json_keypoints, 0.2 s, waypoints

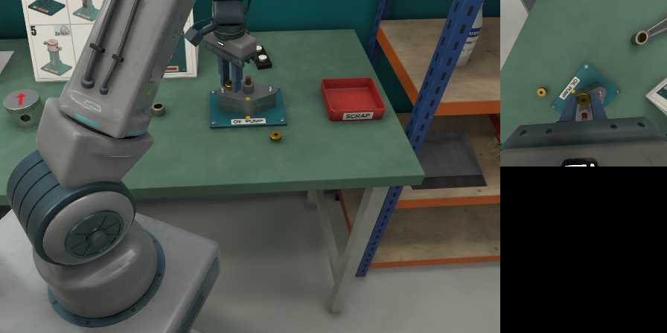R 540 22 103, 1 1 -100, 33 94 1, 24. Base. Camera -134 -303 625, 64 26 -73, 38 -92 0
{"arm": {"points": [539.0, 20.7, 223.1, 532.4, 0.6, 102.9, 547.2, 42.5, 103.3]}, "base": [0.0, 0.0, 0.000]}

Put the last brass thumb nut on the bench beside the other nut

{"arm": {"points": [514.0, -13.2, 223.0, 506.5, -19.8, 103.0, 521.3, -5.8, 103.0]}}
